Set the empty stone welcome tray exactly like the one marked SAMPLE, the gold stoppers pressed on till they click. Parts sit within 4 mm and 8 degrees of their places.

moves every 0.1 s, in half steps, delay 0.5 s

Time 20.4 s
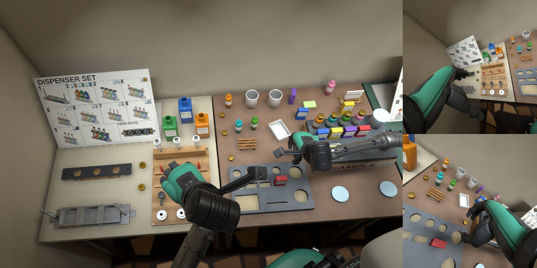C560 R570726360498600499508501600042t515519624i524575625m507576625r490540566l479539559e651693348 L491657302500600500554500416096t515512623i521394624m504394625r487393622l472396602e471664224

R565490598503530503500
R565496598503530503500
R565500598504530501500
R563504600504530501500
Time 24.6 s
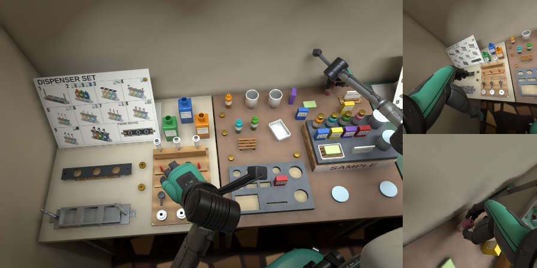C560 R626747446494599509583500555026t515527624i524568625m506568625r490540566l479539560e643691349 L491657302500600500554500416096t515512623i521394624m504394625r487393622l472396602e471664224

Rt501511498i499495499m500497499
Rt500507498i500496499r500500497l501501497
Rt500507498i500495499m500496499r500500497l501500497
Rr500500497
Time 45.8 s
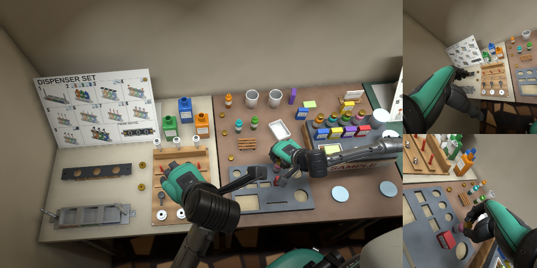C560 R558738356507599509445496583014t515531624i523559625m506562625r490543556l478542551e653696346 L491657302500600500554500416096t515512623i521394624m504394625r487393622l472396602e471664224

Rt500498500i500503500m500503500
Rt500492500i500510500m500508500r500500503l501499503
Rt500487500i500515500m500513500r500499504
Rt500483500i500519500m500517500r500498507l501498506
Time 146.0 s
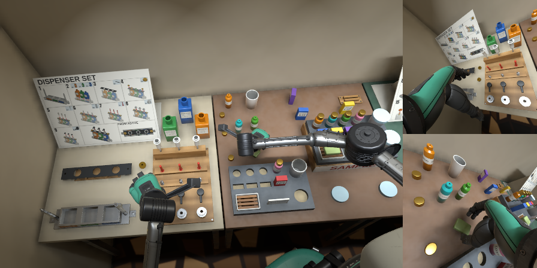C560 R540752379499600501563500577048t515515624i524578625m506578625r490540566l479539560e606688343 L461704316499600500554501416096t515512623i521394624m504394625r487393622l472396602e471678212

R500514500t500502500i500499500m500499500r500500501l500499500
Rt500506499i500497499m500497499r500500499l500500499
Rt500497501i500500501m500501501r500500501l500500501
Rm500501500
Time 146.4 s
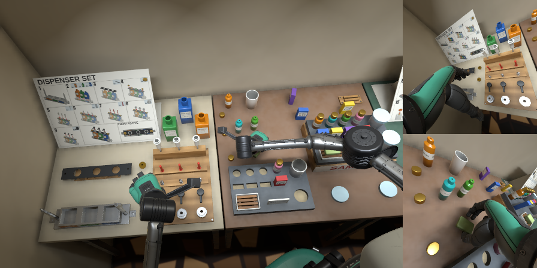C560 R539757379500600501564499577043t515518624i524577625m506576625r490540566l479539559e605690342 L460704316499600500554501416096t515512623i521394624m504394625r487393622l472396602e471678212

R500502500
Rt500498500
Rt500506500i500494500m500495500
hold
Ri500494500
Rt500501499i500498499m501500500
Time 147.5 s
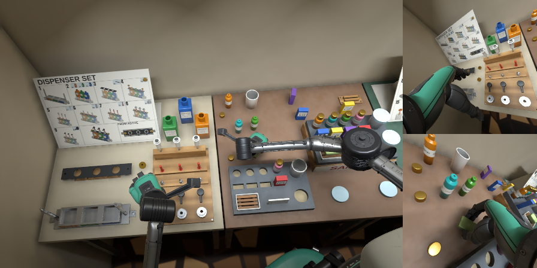C560 R539759379499600501564499577031t515524625i524570626m506571625r490540566l478539560e604692341 L461704316499600500554501416096t515512623i521394624m504394625r487393622l472396602e471678212

Ri499492499r500500497l500500498
Rr500500497l500500498
hold
R500498500r500501497l500501498
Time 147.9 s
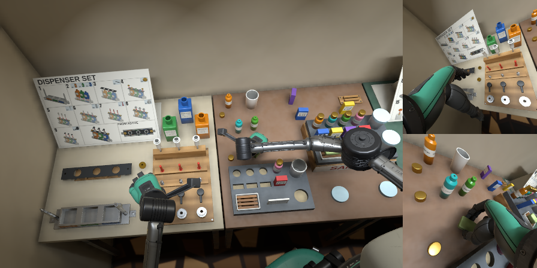C560 R539759379499600501564499577029t515525624i524569625m506570625r490540564l479539557e604692341 L461704316499600500554501416096t515512623i521394624m504394625r487393622l472396602e471678212

R500490500
R500474494500498500500
R498456485500492500500r499501498l500501498
R492446464500484500500e517466518
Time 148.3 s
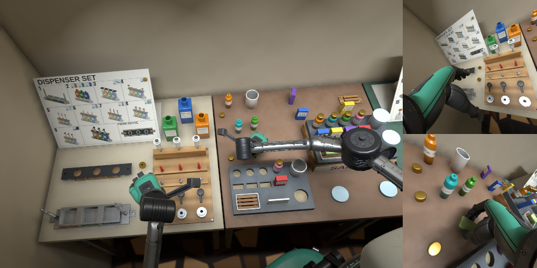C560 R539759379499600501564499577028t515526624i524569626m506570625r490540560l479540555e604692341 L461704316499600500554501416096t515512623i521394624m504394625r487393622l472396602e471678212

R491442441501476499500
R487450421501468499500r500502499
R484460413499464499500
R484472410499462499500
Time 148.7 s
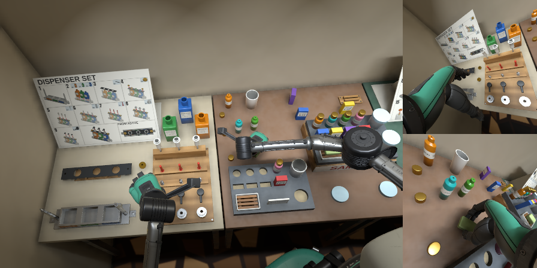C560 R539757379499600501564499577028t515525624i524568626m507570625r490541558l479541553e605691342 L460704316499600500554501416096t515512623i521394624m504394625r487393622l472396602e471678212

R484480410499462499500e500484503
R484488410499462499500e494486500
R484494410500462500500e487490496
R484502410500464500500e484496494
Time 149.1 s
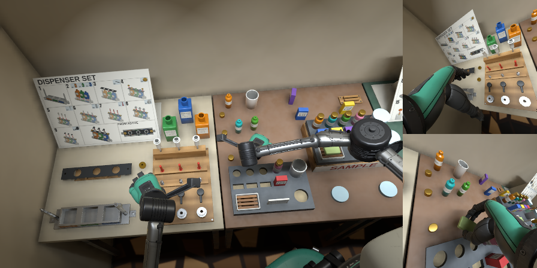C560 R537745368499600502551498586028t515525624i524568626m507570625r490542556l478541551e609685345 L461704316499600500554501416096t515512623i521394624m504394625r487393622l472396602e471678212

R485512412497464500500e483500492
R487522421497468500500
R490532437500474500500
R492534458500482500500
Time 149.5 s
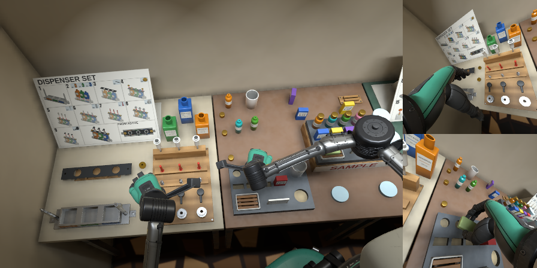C560 R534741350500600502527499596028t515525624i524568626m507570625r490543556l478541551e609683346 L461704316499600500554501416096t515512623i521394624m504394625r487393622l472396602e471678212

R495530479
R498522493
R500514500
R501508501
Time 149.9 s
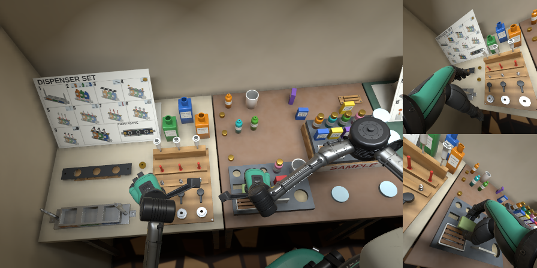C560 R531742332500600501502499600028t515525624i524568626m507570625r490543556l478541551e606683344 L461704316499600500554501416096t515512623i521394624m504394625r487393622l472396602e471678212

R500506500
R500504500500498500500
hold
hold
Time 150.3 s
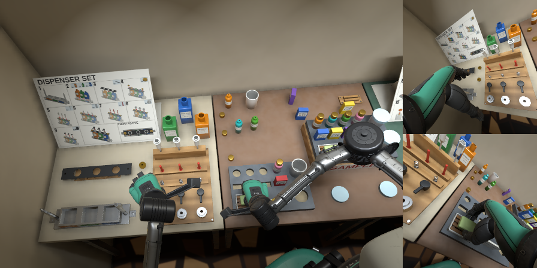C560 R529748327500600501494499600028t515525624i524568626m507570625r490543556l478541551e603686343 L461704316499600500554501416096t515512623i521394624m504394625r487393622l472396602e471678212

hold
R501500499499500504500
R501500499498502511500
R501502499498502514500
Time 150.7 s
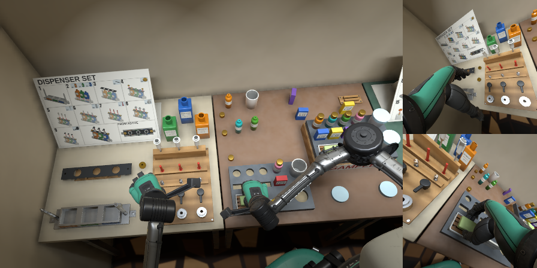C560 R529749327500600501494499600028t515525624i524568626m507570625r490543556l478541551e604687343 L461704316499600500554501416096t515512623i521394624m504394625r487393622l472396602e471678212

R501504499
R500508500
R500510500
R500510500
R501510499
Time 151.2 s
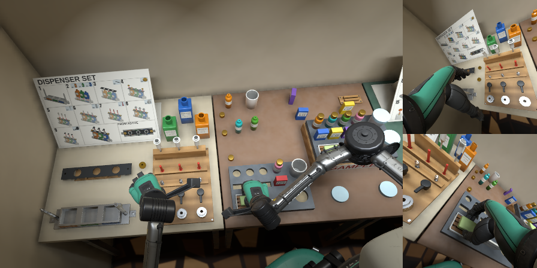C560 R529749327497600501494499600028t515525624i524568626m507570625r490543556l478541551e605687343 L460704316499600500554501416096t515512623i521394624m504394625r487393622l472396602e471678212

R501510499
R500508500
Rt502512498i499492498
hold
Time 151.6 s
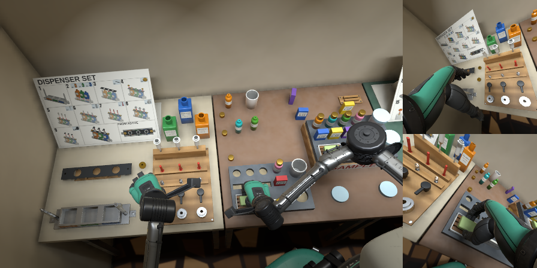C560 R529750327493600500494499600028t515525624i524568626m507570625r490543556l478541551e606688344 L461704316499600500554501416096t515512623i521394624m504394625r487393622l472396602e471678212

hold
hold
Rt502508498i500495499m500497499
Rt500503500i500498500m500499500
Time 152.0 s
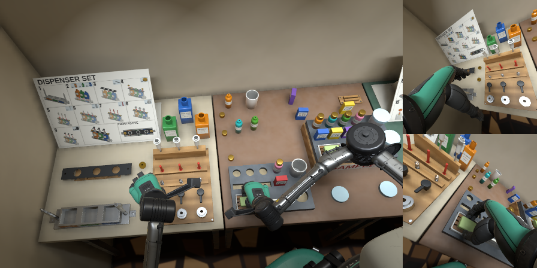C560 R529751327493600500494499600028t515525624i524568626m507570625r490543556l478541551e606688344 L461704316499600500554501416096t515512623i521394624m504394625r487393622l472396602e471678212

Rt500499500i500501500m500501500
Rt500499500i500501500
Rt500499500i500502500m500502500
Rt500498500i500503500m500503500
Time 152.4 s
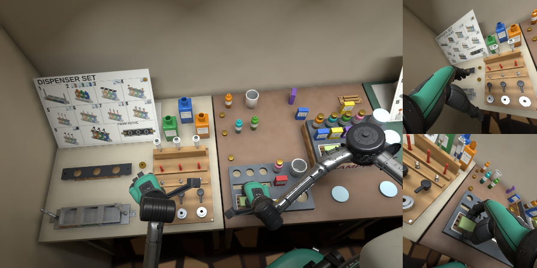C560 R529751327493600500494499600028t515525624i524568626m507569625r490543556l478541551e606689344 L461704316499600500554501416096t515512623i521394624m504394625r487393622l472396602e471678212

Rt500496500i500504500m500504500
Ri500504500m500502500r500499502l500499501
Ri500502500r500498504l500499503
hold
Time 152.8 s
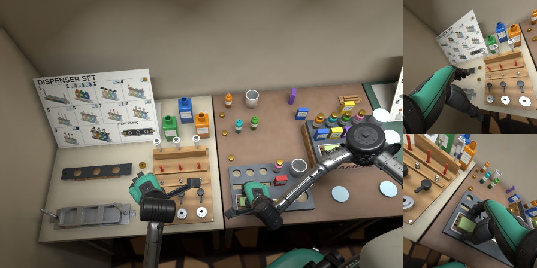C560 R529751327493600500494499600032t515523625i524570626m507570625r490543556l478541551e606688344 L461704316499600500554501416096t515512623i521394624m504394625r487393622l472396602e471678212

Rr500499506l501499506
Rl501500504
Ri500499499r500500504l500500503
R500492500r500500502l500500502
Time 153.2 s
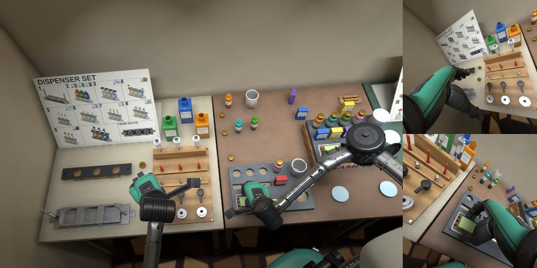C560 R529751327493600500494499600039t515520625i524574626m507574625r490542557l478541551e606688344 L461704316499600500554501416096t515512623i521394624m504394625r487393622l472396602e471678212

R503480503500498500500r500500502e503480505
R508460515501494499500t500501500e516466515
R516446533501490499500r500500502e534458522
R527440559503482497500l501499501e561452531
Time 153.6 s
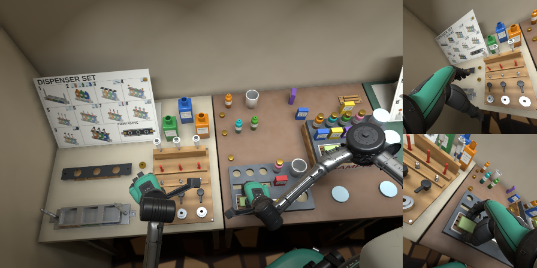C560 R529751327493600500494499600040t515519625i524574626m507574625r490541563l479540557e606688344 L461704316499600500554501416096t515512623i521394624m504394625r487393622l472396602e471678212

R540442579504474496500e585450534
R546450592505470494500e599452530
R548458597505468494500e602458521
R548466599505468494500e601466513
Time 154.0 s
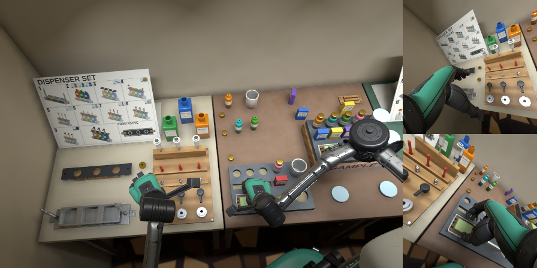C560 R530746329493600501491499600039t515520625i524573625m507574625r490541565l478540559e607685345 L460704316499600500554501416096t515512623i521394624m504394625r487393622l472396602e471678212

R549472601505466494500e601474504
R551478602505466494500e599480497
R551480605505466494500e593482492
R551486605505466494500e580488489
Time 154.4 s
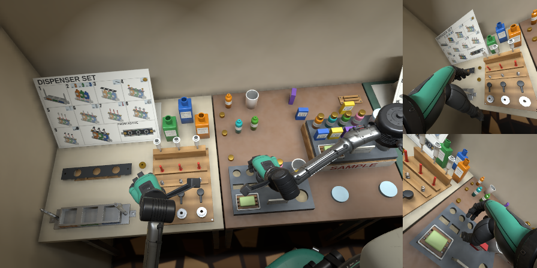C560 R538734344496600502474497596038t515520625i524573625m507574625r490541566l479539560e622677351 L461704316499600500554501416096t515512623i521394624m504394625r487393622l472396602e471678212

R551488605505466494500e571492486
R551490605505466494500e559494485
R552492603507464495500e547496486
R551496605507464495500e538498488
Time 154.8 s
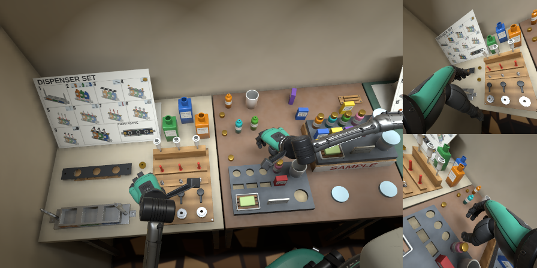C560 R548728365500600506452495588038t515520625i524573625m507574625r490541566l479539560e643671352 L460704316499600500554501416096t515512623i521394624m504394625r487393622l472396602e471678212

R551500605507466495500e524500492
R551504605505466494500
R551506605505464494500
R552514603505464494500
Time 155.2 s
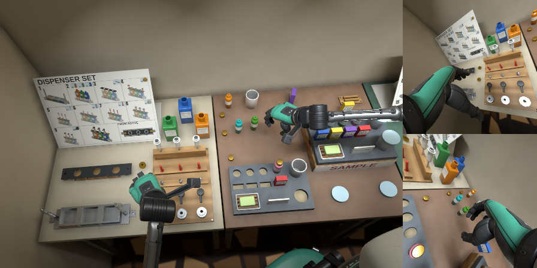C560 R559725386503600509432495574038t515520625i524573625m507574625r490541566l479539560e657670349 L461704316499600500554501416096t515512623i521394624m504394625r487393622l472396602e471678212

R551520602507464495500
R549530601507466495500
R546540595507468495500
R538550574505474494500
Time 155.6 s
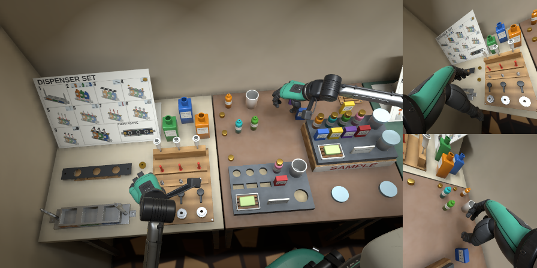C560 R570725408504599514417496555038t515520625i524573625m507574625r490541566l479539560e662670348 L461704316499600500554501416096t515512623i521394624m504394625r487393622l472396602e471678212

R527556554505482497500
R514550529504490498500
R508536512
R503520503
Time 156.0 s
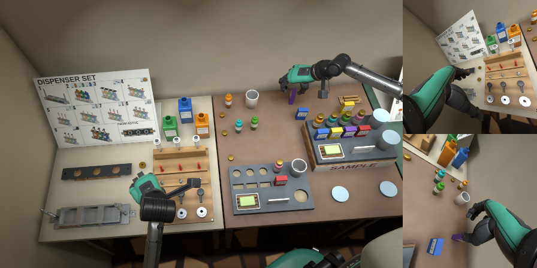C560 R580729428504598518406498534038t515520625i524573625m507574625r490541566l479539560e656675350 L461704316499600500554501416096t515512623i521394624m504394625r487393622l472396602e471678212

R501512499
R500506500
hold
hold
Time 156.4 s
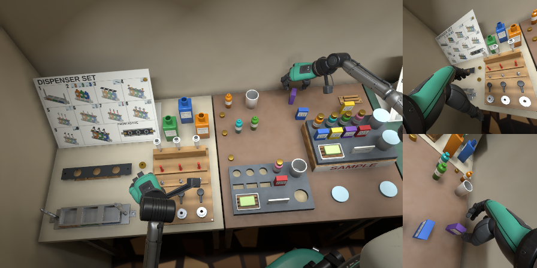C560 R585739438504598521403499523038t515520625i524573625m507574625r490541566l479539560e644682351 L460704316499600500554501416096t515512623i521394624m504394625r487393622l472396602e471678212

R500502500
hold
hold
R503504500501500499500t500506499i500496500m500495500
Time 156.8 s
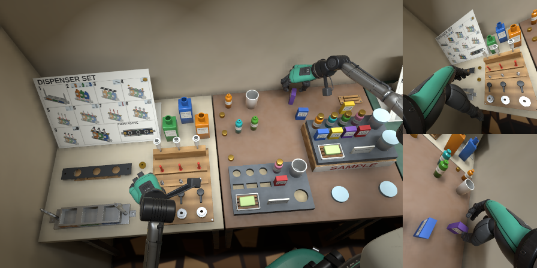C560 R585740438504598521403499523038t515520625i524573625m507574625r490541566l479539560e644683351 L461704316499600500554501416096t515512623i521394624m504394625r487393622l472396602e471678212

R506508500
R506522500t500505500i500496500m500495500
R506536500501500499500t500501500i500501500m499500500
R503540500t500504499i500498500m500498499r500500498l500500499
R503534500t500499500i500501500m500499500r500500499l500501500
R500524500t500504500i499498500m500497500l500500499
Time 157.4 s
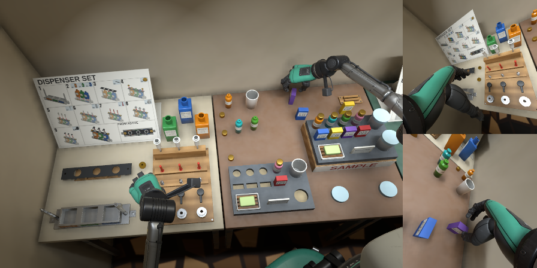C560 R585741438505598522403500523034t515523624i524571625m507571625r490541566l479539560e644683351 L461704316499600500554501416096t515512623i521394624m504394625r487393622l472396602e471678212

R500518500t501508498i499496499m500496499r500500497l500500498
R500510500t500499500i500500501m500500501r500500501l500500501
Rt500497501i501499501m500501501l500500501
Rm500502501r500500502
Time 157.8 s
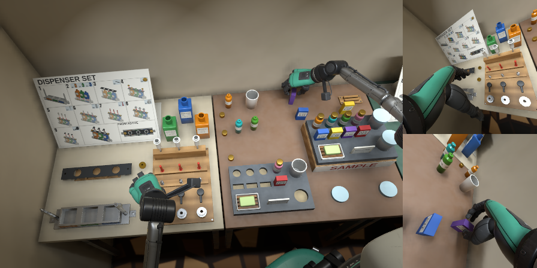C560 R586747438505597522403500523027t515527624i524569625m506568625r490541566l479539559e643685351 L461704316499600500554501416096t515512623i521394624m504394625r487393622l472396602e471678212

Ri500499500
hold
Rt500506500i500493500m500495500
hold
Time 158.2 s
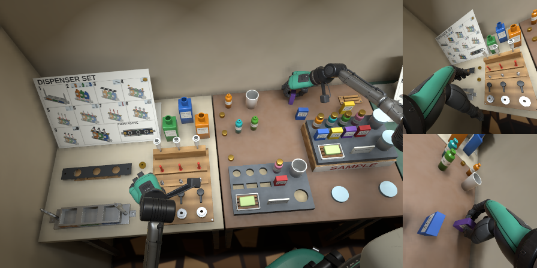C560 R586750438505597522403500523022t516530623i523568625m506566625r490540565l479539559e642687350 L461704316499600500554501416096t515512623i521394624m504394625r487393622l472396602e471678212

Rt500506500m500495500
Rt500503499i499497499m500498499
Rt500507497i499495498m500497498r500500498l500500499
Rt501512496i499493498m500495498r500500497l501500497
Rt501513496
Ri499494498r500500497l501501497
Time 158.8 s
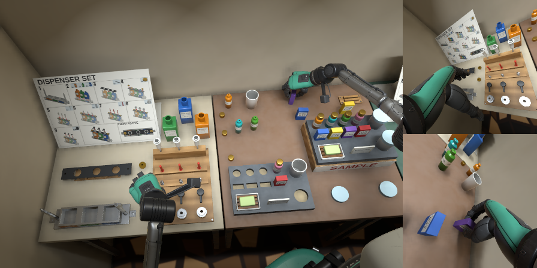C560 R586750438505597522403500523018t515530625i524563626m506564626r490540566l479539559e642687350 L461704316499600500554501416096t515512623i521394624m504394625r487393622l472396602e471678212

Ri499493498m499495498r500500497l501500497
Rm499494498l500500498
R500496500r500500497l500500498
R500486500e507482504
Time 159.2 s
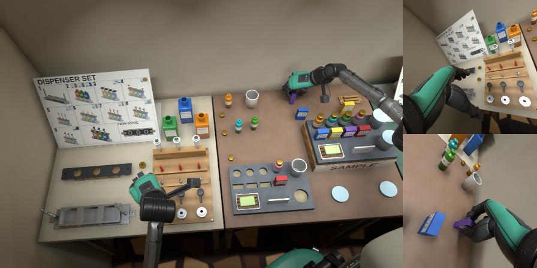C560 R586750438505597522403500523014t515532624i524561625m506562625r490540564l479539558e642687350 L461704316499600500554501416096t515512623i521394624m504394625r487393622l472396602e471678212

R497470495499504499500t502512497r500501497l500501498
R492450482499508499500
R482436463500516497500
R474432439500524497500m500495498r499501498l500501499
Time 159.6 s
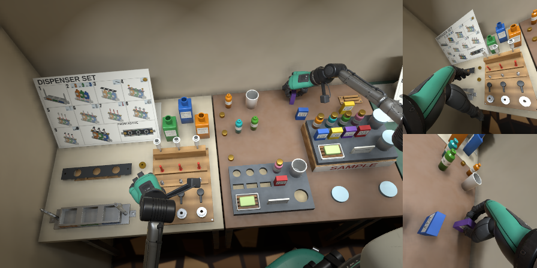C560 R586750438505597522403500523013t515533624i524560626m506562625r490540561l479539555e642687350 L461704316499600500554501416096t515512623i521394624m504394625r487393622l472396602e471678212

R466436418498530496500
R461444409497536495500t502510497i498494498m500496498l500501499
R457452405497538495500e521450495
R455460400497540495500r500501499e510454495
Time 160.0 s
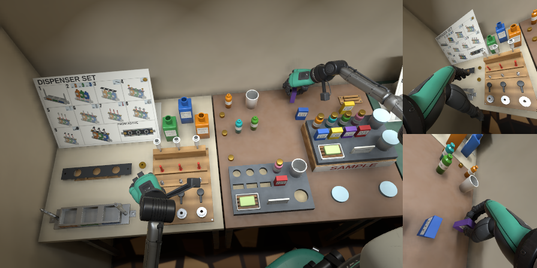C560 R585744436507597522403501525013t515532624i524560626m506561625r490541558l479540553e646683351 L460704316499600500554501416096t515512623i521394624m504394625r487393622l472396602e471678212

R455464400497540495500
R455470400497540495500t501511497
R455474400497540495500t501512496r500501500
R456480399495540493500m500495498
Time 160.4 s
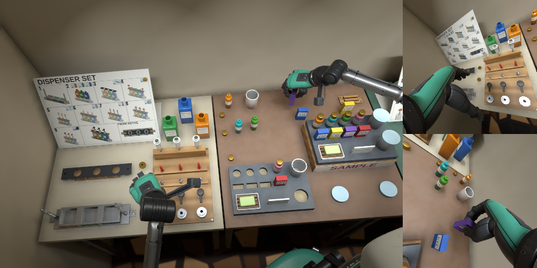C560 R579731422513597519410503544013t515532624i524560626m506561625r490542556l478541551e658673349 L461704316499600500554501416096t515512623i521394624m504394625r487393622l472396602e471678212

R455482398495540493500
R455488398495540493500e431472508
R453490399497540495500
R455496400495540493500
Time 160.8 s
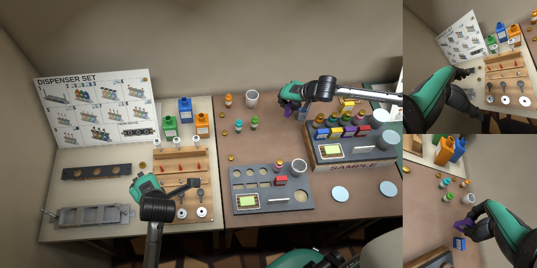C560 R571723402520597514425506566013t515532624i523561626m506561625r490543556l478542551e658666349 L461704316499600500554501416096t515512623i521394624m504394625r487393622l472396602e471678212

R456506399495540493500
R456510399495538493500e408492495
R456520402497538495500e405496490
R460532407497536495500
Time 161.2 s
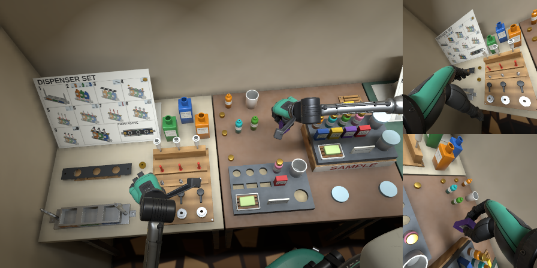C560 R562719382526596505446510584013t515533624i523561626m506561625r490543556l478542551e648662351 L461704316499600500554501416096t515512623i521394624m504394625r487393622l472396602e471678212

R467546422497530495500
R479558449498520496500
R490568472497512497500
R497574489
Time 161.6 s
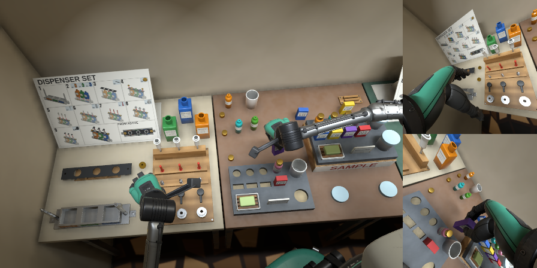C560 R553719361529596496471513595013t515533624i523561626m506561625r490543556l478542551e631659351 L461704316499600500554501416096t515512623i521394624m504394625r487393622l472396602e471678212

R500568497e489522498
R500548500
R500528500
R500516497
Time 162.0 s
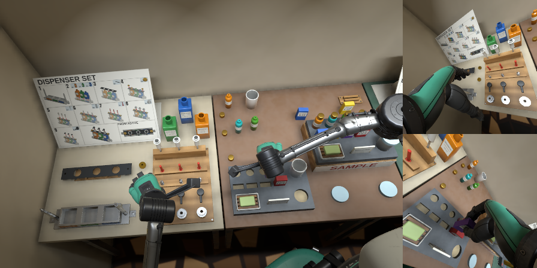C560 R546727346530595489492514599013t515533624i523561626m506561625r490543556l478542551e615663348 L460704316499600500554501416096t515512623i521394624m504394625r487393622l472396602e471678212

hold
R500504500
hold
R500504500
